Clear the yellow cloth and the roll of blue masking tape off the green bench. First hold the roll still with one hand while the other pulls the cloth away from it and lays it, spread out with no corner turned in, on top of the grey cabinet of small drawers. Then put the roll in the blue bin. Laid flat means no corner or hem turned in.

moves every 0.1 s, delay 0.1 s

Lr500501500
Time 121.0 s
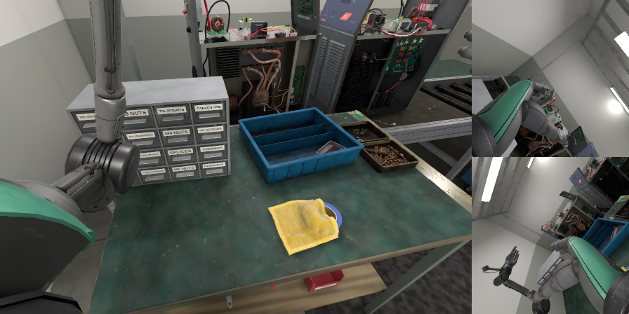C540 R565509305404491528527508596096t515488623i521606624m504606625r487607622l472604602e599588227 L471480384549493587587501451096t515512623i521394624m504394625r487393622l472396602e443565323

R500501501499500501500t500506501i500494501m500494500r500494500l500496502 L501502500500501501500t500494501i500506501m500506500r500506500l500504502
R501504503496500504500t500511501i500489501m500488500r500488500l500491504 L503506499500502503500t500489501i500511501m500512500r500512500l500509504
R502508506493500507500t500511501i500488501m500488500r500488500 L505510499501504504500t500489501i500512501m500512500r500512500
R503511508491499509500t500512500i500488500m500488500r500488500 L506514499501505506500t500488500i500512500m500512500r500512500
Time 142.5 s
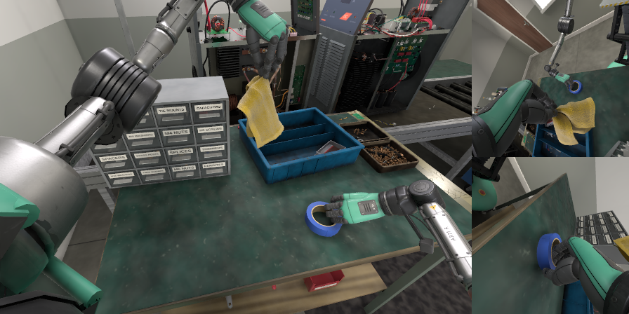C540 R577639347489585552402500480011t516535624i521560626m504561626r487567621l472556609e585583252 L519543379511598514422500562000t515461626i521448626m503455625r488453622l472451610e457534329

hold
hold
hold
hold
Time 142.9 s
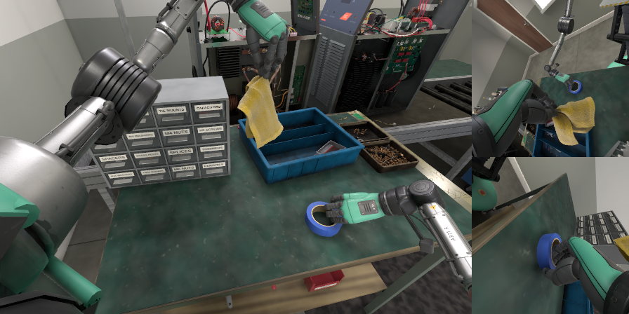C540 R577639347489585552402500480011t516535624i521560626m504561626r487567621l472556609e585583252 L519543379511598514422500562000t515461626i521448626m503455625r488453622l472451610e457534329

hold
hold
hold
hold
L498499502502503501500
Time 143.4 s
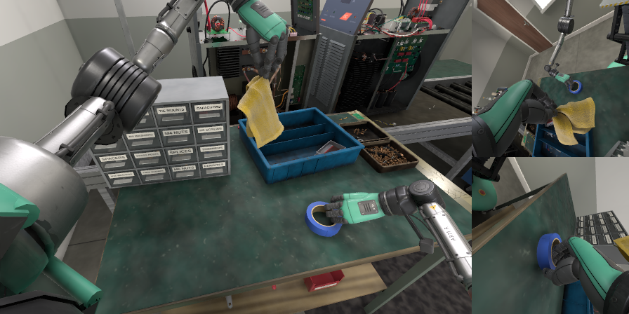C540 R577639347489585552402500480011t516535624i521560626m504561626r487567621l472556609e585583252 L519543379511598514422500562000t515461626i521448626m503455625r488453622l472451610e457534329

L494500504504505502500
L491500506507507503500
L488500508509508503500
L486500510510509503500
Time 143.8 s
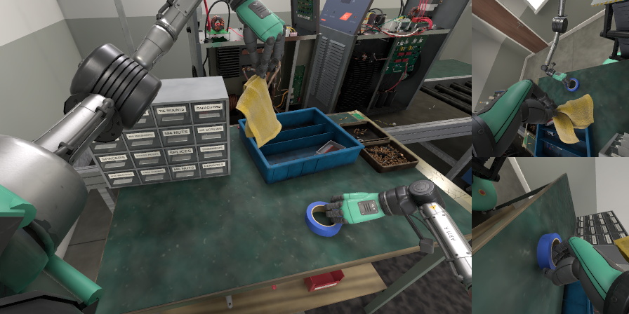C540 R577639347489585552402500480011t516535624i521560626m504561626r487567621l472556609e585583252 L516543381509598519426494567000t515461626i521448626m503455625r488453622l472451610e457533329

L484500511510509503500
L483500511509507503500
L482500512507505501500
L481500513505502500500
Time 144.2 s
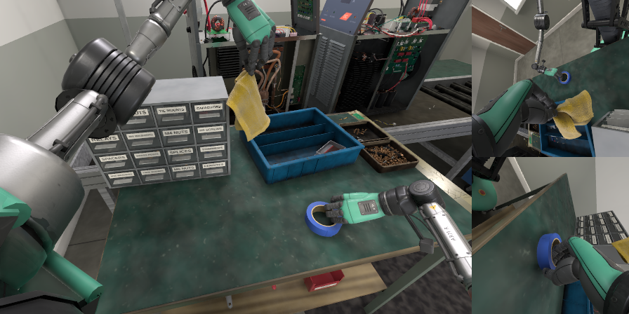C540 R577639347489585552402500480011t516535624i521560626m504561626r487567621l472556609e585583252 L510543386508594532435481574000t516461626i521448626m503455624r488453622l472451610e455531329

L480500513503500499500
L479500513502499498500
L478500514502497498500
L477499514502495498500
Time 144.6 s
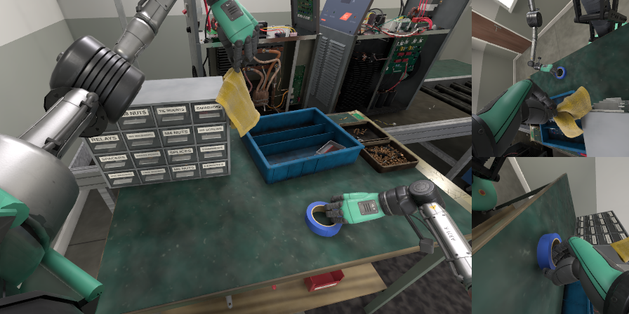C540 R577639347489585552402500480011t516535624i521560626m504561626r487567621l472556609e585583252 L501544392510593536436478574000t516461626i521448626m503456624r488453622l472451610e451531329

L477499513501493498500
L476499512501491497500
L475499512501490497500
L474499513500489498500
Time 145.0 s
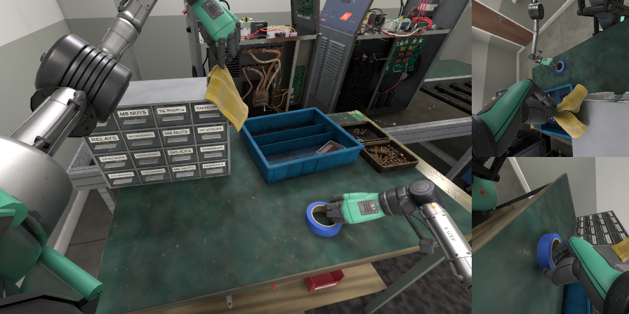C540 R577639347489585552402500480011t516535624i521560626m504561626r487567621l472556609e585583252 L491543398510591539428479567000t515461626i521448626m503456624r488453622l472451610e446530329

L474499513500489498500e486496497
L474499512500489497500
L474499511500489497500
L473499510500489497500
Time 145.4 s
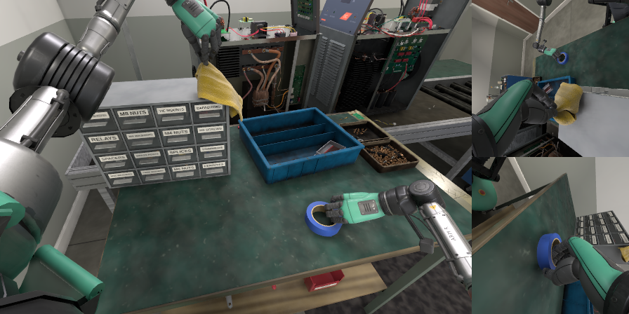C540 R577639347489585552402500480011t516535624i521560626m504561626r487567621l472556609e585583252 L480543403507591540418482554000t515461626i521448626m503455624r488453622l472451610e440529328

L470499509500489498500
L469499508500490498500
L468499506500491497500
L468499505500490497500
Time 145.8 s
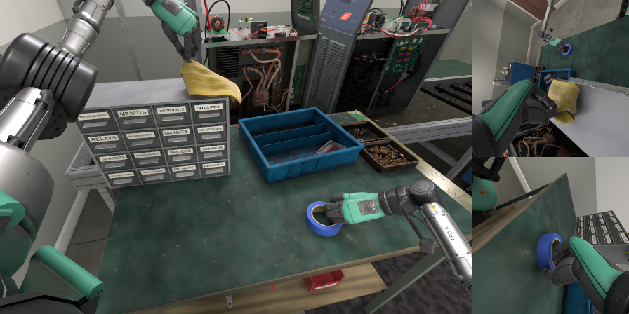C540 R577639347489585552402500480011t516535624i521560626m504561626r487567621l472556609e585583252 L467543407504591541409486540000t515461626i521448626m503455624r488453622l472451610e435529327

L468499505500490498500
L468498504500491498500
L468497502500491498500
L469497500499492499500
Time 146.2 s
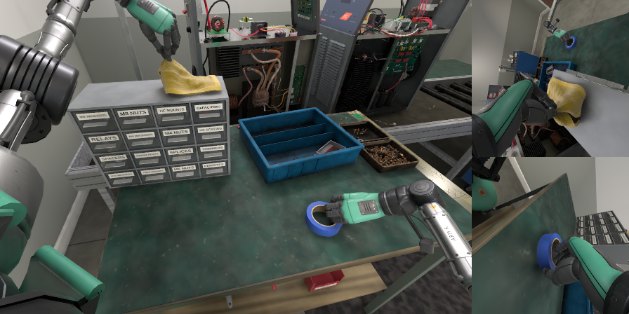C541 R574637346490585552402500481011t516535624i521560626m504561626r487567621l472556609e581582250 L450541409502591541404490527000t515461626i521448626m503455624r488453622l472451610e425528324

L469497498499492500500
L469496497499492499500t505474487
L470496496498492499500
L473496496498493500500
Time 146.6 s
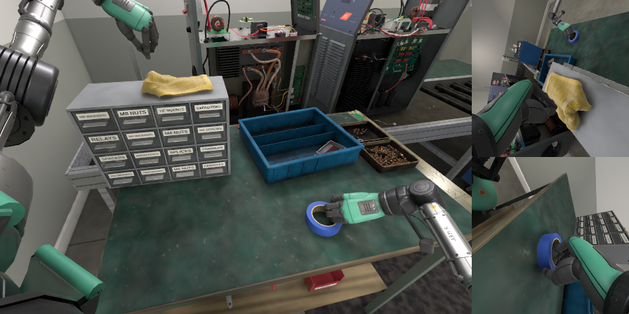C540 R577639347489585552402500480011t516535624i521560626m504561626r487567621l472556609e585583252 L440541409499592540401492515000t514455624i521450626m503456624r488453622l472451610e423529323

L477496496499494500500t501502501i501500500m501493502r500496500l500496500
L481497497499495500500
L486498498499497500500m501494501
L493499498t501497498i499505498m500498500
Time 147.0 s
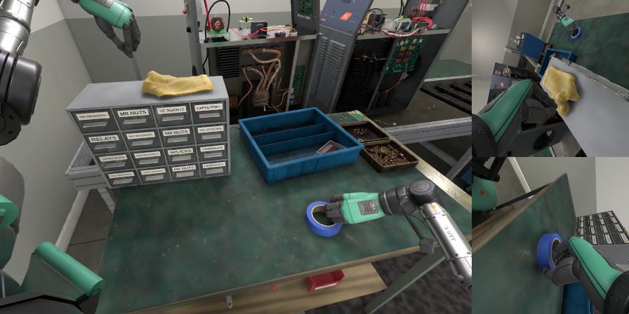C541 R574637346490585552402500481011t516535624i521560626m504561626r487567621l472556609e581582250 L426538407496592538400493507000t515456624i522447626m504453625r488450622l472448610e417526321

Lt500495498
Lt500498499i499504499
Lt500497499
Lt500498499
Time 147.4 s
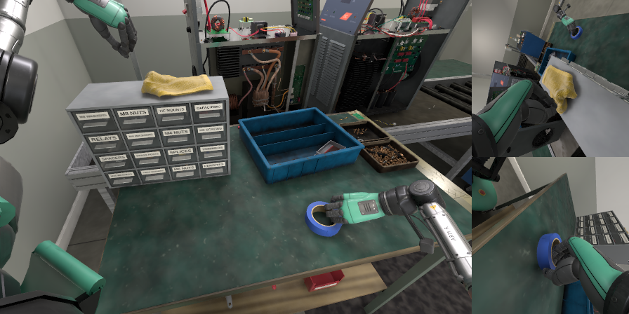C540 R577639347489585552402500480011t516535624i521560626m504561626r487567621l472556609e585583252 L427540407495593537400493505000t515456624i522447626m504451624r488449622l472447610e419527321

L500499500i500503498
Lt500498500
Lt500498499
Lt500498499
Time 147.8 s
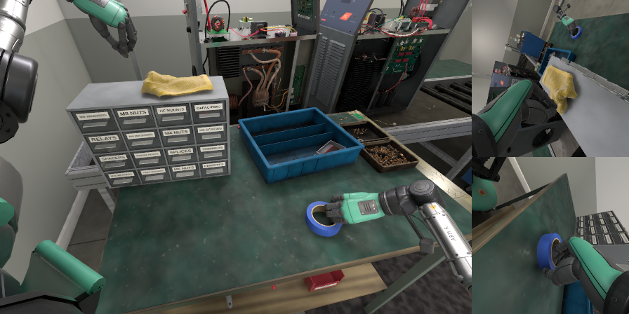C540 R577639347489585552402500480011t516535624i521560626m504561626r487567621l472556609e585583252 L427539407495593537400493505000t514458624i522449626m504451624r488449622l472447610e420527321

Lt500499499i500499500m500499501
Lt500498499i500499500
L500500500i500499500
hold
Lt501497499
hold
hold
hold
hold
hold
hold
hold
hold
hold
hold
hold
hold
hold
hold
hold
Lt500497499
Li501498500
hold
hold
Li500498500
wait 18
Rt501528488
hold
hold
hold
hold
hold
hold
hold
hold
hold
hold
hold
hold
hold
Li501498500
hold
hold
hold
hold
hold
hold
hold
hold
hold
hold
L505501500501498500500t500498499i500497501
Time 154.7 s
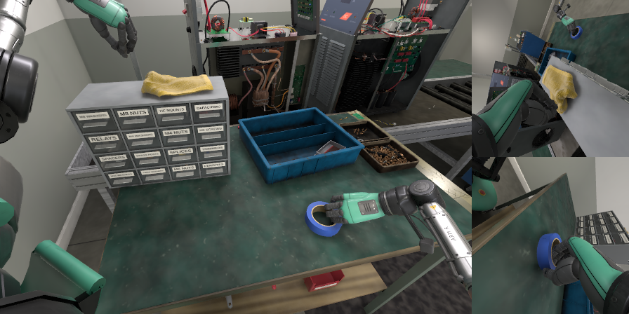C540 R577639347489585552402500480011t516535624i521560626m504561626r487567621l472556609e585583252 L427540407495593537400493505000t513459624i522451625m504450625r488449622l472447610e420527321

L511503500502496499500t500504500i501490502m500494501r499494501l499494501
L516506500502494499500t500521502i501476504m500482502r499484501l498481502e484519492
L520508500502492498500t500534501i501468502m500467501r499467500l499471501
L524509500503491497500t501531499i500469499r500473499l501473499
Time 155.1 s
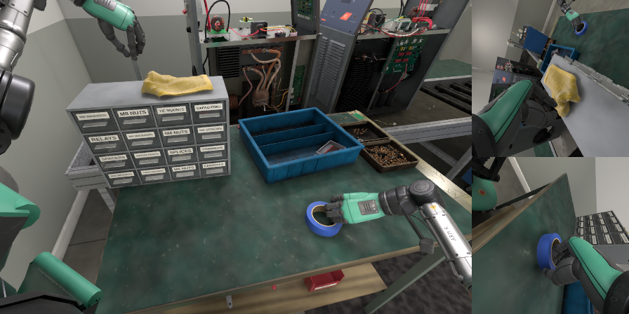C540 R577639347489585552402500480011t516535624i521560626m504561626r487567621l472556609e585583252 L432541407493592539400494498016t513469625i523439628m504439627r487439623l471435612e416532319

L527509500503490497500t501519498i499479498m500484498r501483499l502483498
L528510499503490497500i499489497m500491498r501491499l502491498
L529510499503490497500t500502500i499496498
L528510500503490498500
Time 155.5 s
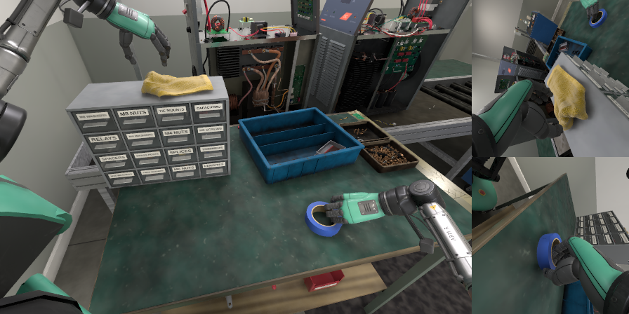C541 R574637346490585552402500481011t516535624i521560626m504561626r487567621l472556609e581582250 L441545406491590542401498483066t514494624i522413627m504415625r487415622l472412610e406538315

L527511500503490498500r500499500
L525512500503491497500
L522512500503492497500t501499500
L516514500502494499500
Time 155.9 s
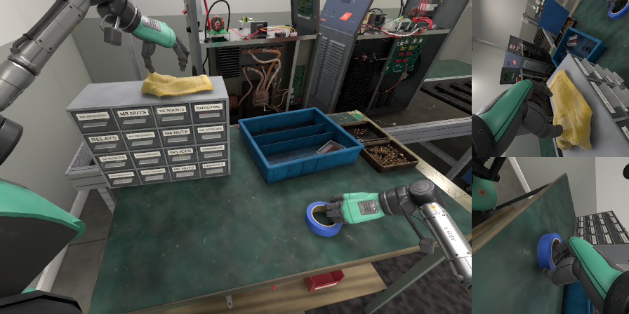C540 R577639347489585552402500480011t516535624i521560626m504561626r487567621l472556609e585583252 L455551407488589544405503469067t514494624i522413626m504413625r487412622l473411609e407543313

L511515500502496499500i499501499
L506516500
L502516500
L501515499
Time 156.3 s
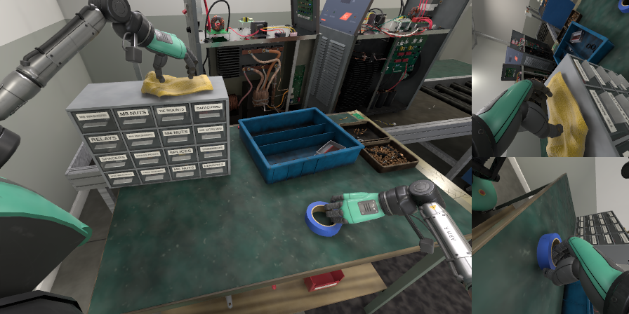C540 R577639347489585552402500480011t516535624i521560626m504561626r487567621l472556609e585583252 L459558407487588545407505464066t515494624i521414625m504413625r487412622l473411609e405545311

L500513499
L500510500
L500508500
L500507500
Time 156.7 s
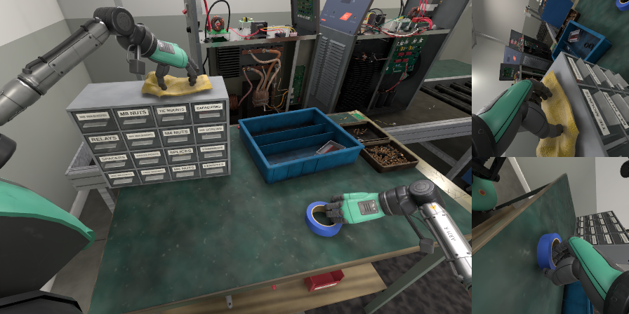C541 R574637346490585552402500481011t516535624i521560626m504561626r487567621l472556609e581582250 L457561406487588545407505465065t515494624i520414625m504413625r487412622l473411609e400545309

L500507500i501499501
Li502499501
hold
Li503499500
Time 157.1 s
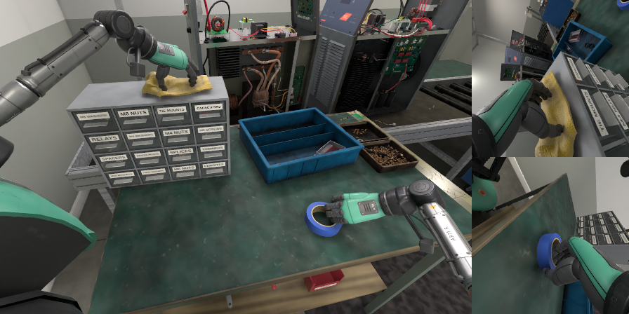C540 R574637346490584552402500481011t516535624i521560626m504561626r487567621l472556609e581582250 L457562407488588546407506465066t515493624i519414625m504413625r487412622l473411609e400545309

hold
Li503499500
L500504501
L500502502i503499501
L499502504t500500501i503499501
L498503506
